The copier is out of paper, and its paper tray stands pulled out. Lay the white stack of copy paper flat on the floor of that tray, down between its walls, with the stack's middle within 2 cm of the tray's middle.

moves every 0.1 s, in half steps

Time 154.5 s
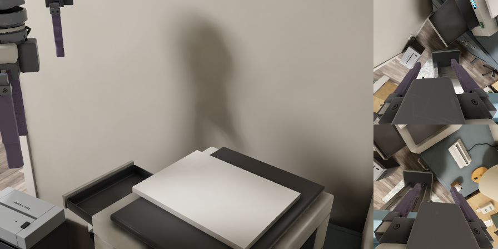C525 R443562367500600500530500404080e379456379 L423560484500600500530500405080e360456471

R496502501 L496502501500500500496
L508512500492498498500
L527526496480496496494
R497498505 L547544489469494491500
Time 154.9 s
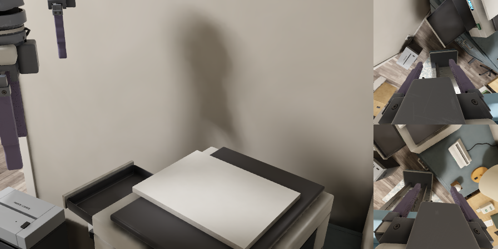C525 R443562367500600501530501404080e379456379 L426562483501600495531495405070e362457472

L562556486462492488495
L571564482458490485500
L575566481456488485494
R497500504 L577568481455488482500
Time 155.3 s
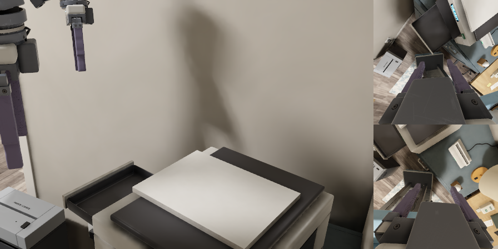C525 R443562367500600501530500404080e379456379 L437571480509596473535471411059e375461479

L579570482455488482494
L579570482455486480500
L577570481455486480495
L576568479457486479500
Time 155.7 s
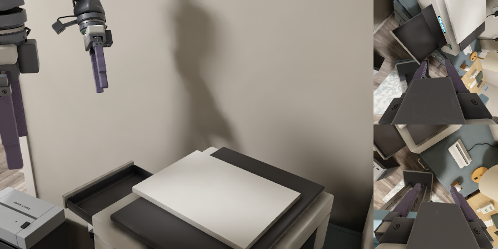C525 R443562367500600501530501404080e379456379 L450582476520585451537447423048e390470489

L575568481458484477494
L576566479458484477500
L574566481460484475495
L572564480460482475500
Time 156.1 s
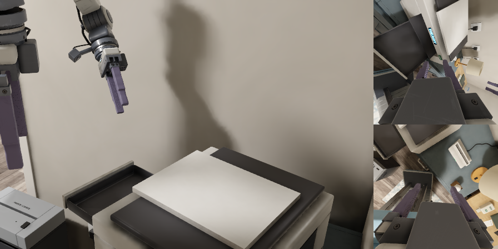C525 R443562367500600501530500404080e379456379 L463593473534569436535427441037e403484498

L570562480461482473494
L568560479461480473500
L566558479463480472500
L564554479465480472500
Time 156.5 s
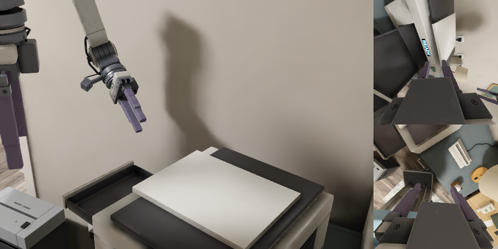C525 R443562367500600501530500404080e379456379 L474602469549548427529412461031e413502504

L559552480465478470500
L557548479465478470500
L555546479465476470500
L553542480468476469500
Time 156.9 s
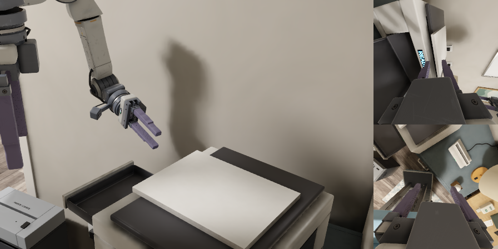C525 R443562367500600501530500404080e379456379 L484610465564525427518403482031e420522505

L551540480470476469500
L543534482474476470500
L534526485477480473500
L522516490484484480500
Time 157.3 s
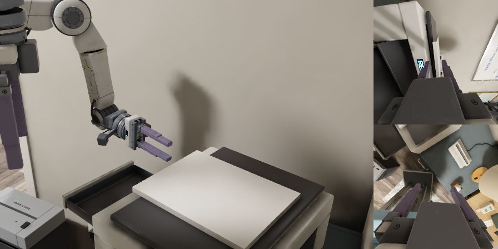C525 R443562367500600501530500404080e379456379 L491615462575504433503400497031e424540501

hold
hold
L498502500498498498500
L498500502
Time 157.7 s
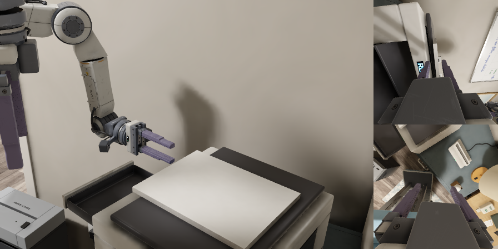C525 R443562367500600500530500404080e379456379 L492616462577500436500400500031e424545499

hold
L500500500500500500490
L515500489
L530498476
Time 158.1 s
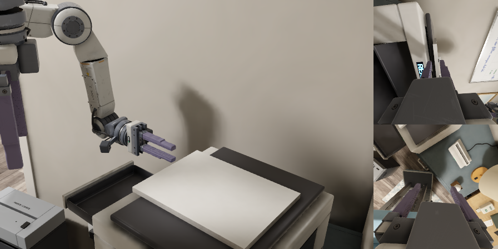C525 R443562367500600500530500404080e379456379 L494616461577500436500400500021e425545498

L544498464
L549500459
L542500464
L532500472
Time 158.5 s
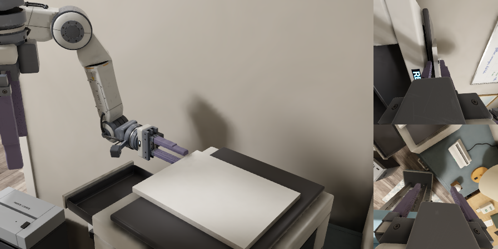C525 R443562367500600500530500404080e379456379 L501616455576500436500400500021e427546492

L518500483
L510500492
hold
hold
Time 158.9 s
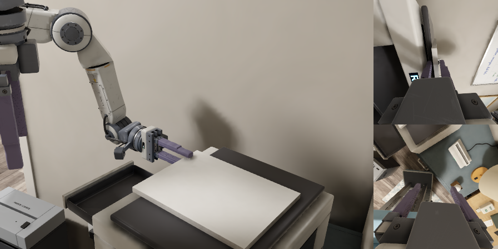C525 R443562367500600500530500404080e379456379 L504615453577500436500400500021e427547490

hold
L496500501500500498479
hold
hold
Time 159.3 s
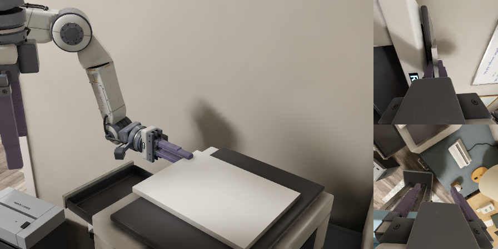C525 R443562367500600500530500404080e379456379 L504615453577500436500400500012e427547490

hold
L493500505
L483498513
L468498526
L451498541
L443498547
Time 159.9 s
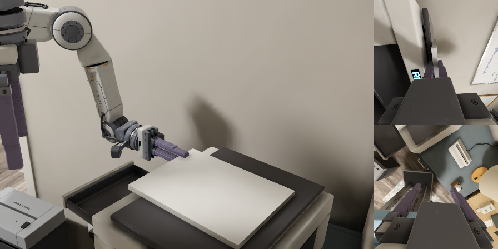C525 R443562367500600501530500404080e379456379 L500615456577500436500400500012e427546493

L450500543
L463500531500500500510
L478502518500500500508
hold
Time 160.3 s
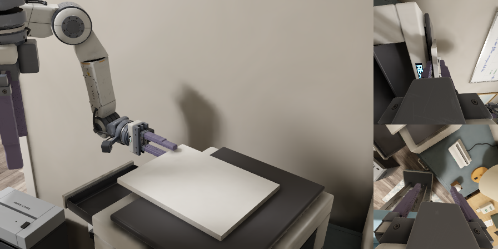C525 R443562367500600501530500404080e379456379 L494615461577500436500400500020e425545498

hold
L495502497
L489500475
L486500450
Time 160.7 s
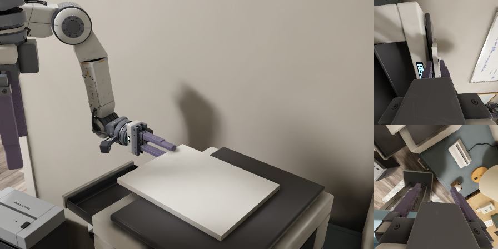C525 R443562367500600500530500404080e379456379 L493616461577500436500400500020e425545498

L483500425
L483500413
L486502419
L491502437
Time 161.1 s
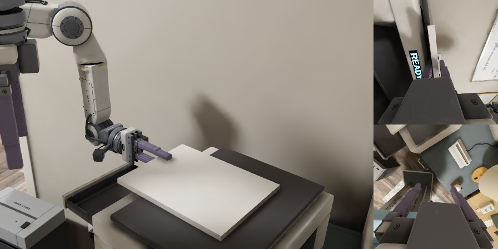C525 R443562367500600500530500404080e379456379 L491615448577500436500400500020e428543489

L494502462
L496500479
hold
hold
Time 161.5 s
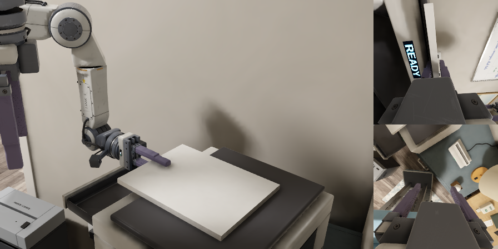C525 R443562367500600500530500404080e379456379 L491615443577500436500400500020e429543484

hold
L497502504500502500480
hold
L497502504
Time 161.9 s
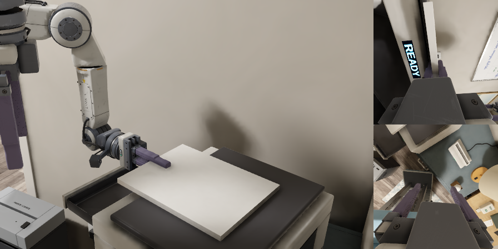C525 R443562367500600500530500404080e379456379 L491615443576500435500400500012e429543484

hold
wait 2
L483490513
L468480526
L438474550
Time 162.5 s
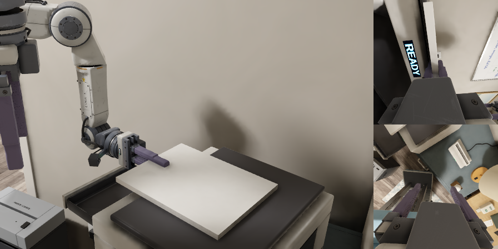C525 R443562367500600501530501404080e379456379 L489615444576501435501400500012e429542486

L416472570
L398480585497498495500
L389484591
L387490593
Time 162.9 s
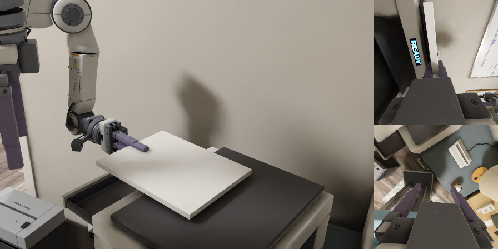C525 R443562367500600501530501404080e379456379 L475612456576502436501400499012e424538500

L386492595
L386494595498500498500
L386496595
L384500594500498498500
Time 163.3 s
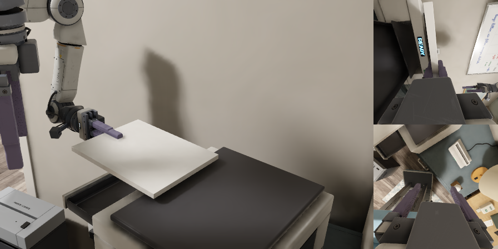C525 R443562367500600501530501404080e379456379 L458611470576502435502400499012e412538520

L386506595500498500500
L387518593503498505500
L393536590506500509500
L411570575511500515500
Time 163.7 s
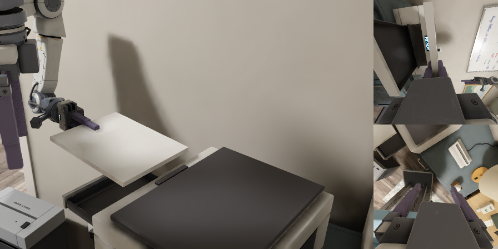C525 R443562367500600501530501404080e379456379 L440613485576507436505400496012e394538537

L430598559515500517500
L455604538513498515500
L475590521510498510500
L488560510505500505500
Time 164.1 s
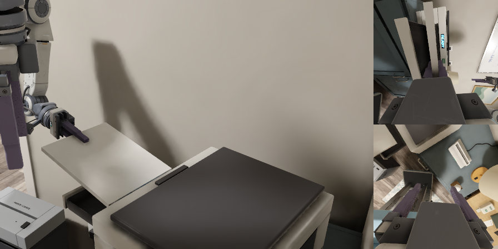C525 R443562367500600501530501404080e379456379 L432628492575520437515402487012e384544542

L493532505
hold
hold
hold
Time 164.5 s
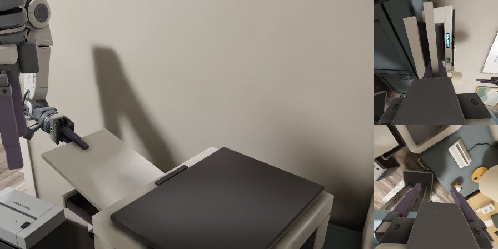C525 R443562367500600500530500404080e379456379 L431632493575522437517402485012e384547542

L498498502497500495500
hold
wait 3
L497500504496500497500
L495500505
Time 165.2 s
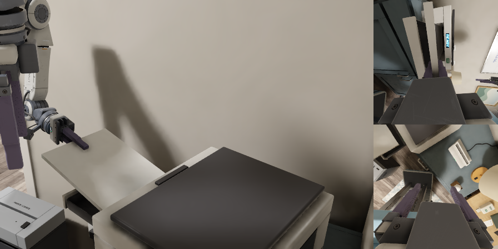C525 R443562367500600500530500404080e379456379 L431632493575521437516402486012e384547542

hold
hold
hold
hold
L502518500
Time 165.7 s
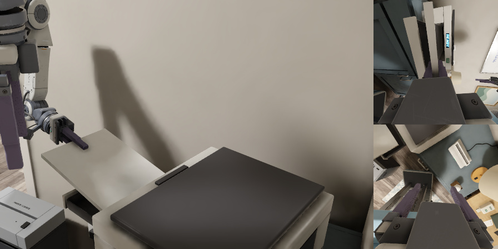C525 R443562367500600500530500404080e379456379 L431632493575521437516402486012e383547542

L509534496497500495500
L522546484
L535546470
L547536461
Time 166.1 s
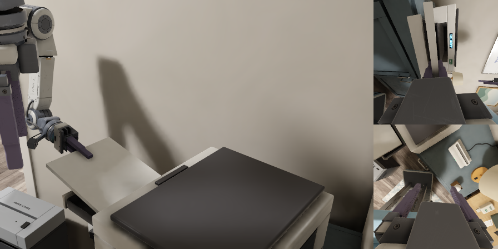C525 R443562367500600500530500404080e379456379 L435639490575520437515402487012e386554539

L557524453
L562514450496500497500
L562508448
L562506448
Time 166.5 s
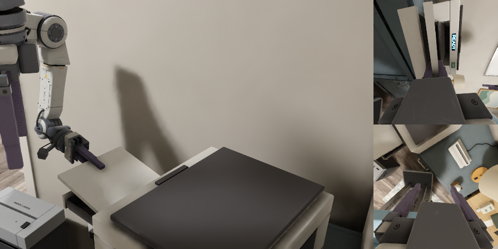C525 R443562367500600500530500404080e379456379 L445642482575520437516402487012e398557531

L560506449497500495500
L552506456
L540508463
L528506475
